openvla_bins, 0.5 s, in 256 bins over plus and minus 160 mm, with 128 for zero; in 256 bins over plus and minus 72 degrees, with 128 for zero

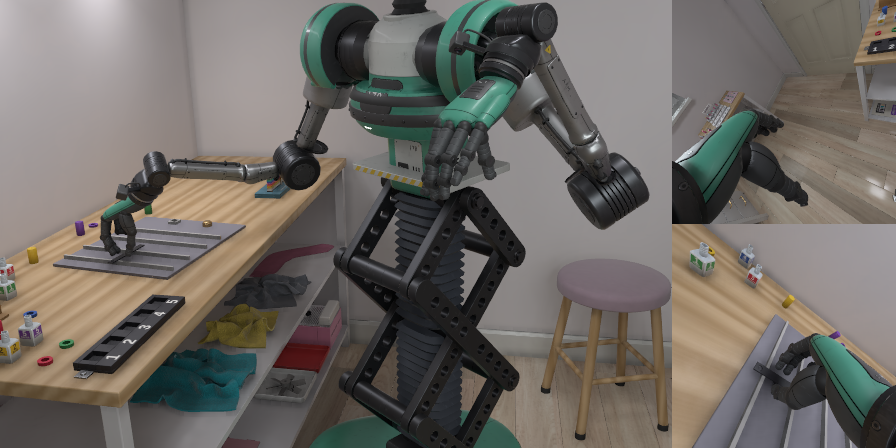R -492 59 1620, 1 95 32, -94 -10 33, 21, tips 15 29 125, 24 65 125, 6 65 126, -10 40 66, -21 39 60. L 167 -59 945, 4 95 31, 79 -22 58, 96, tips 15 12 123, 21 -106 124, 4 -106 125, -13 -107 122, -28 -104 102. Base. Camera 576, -4 -95 -31

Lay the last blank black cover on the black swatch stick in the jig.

128 134 130 128 128 128 36 129 133 128 128 125 128 128 124 128 128 128 128 128 128 128 128 128 128 128 128 128 255 128 128 128 128 128 128 128 128 128 128 128 128 128 128 128 128 128 128
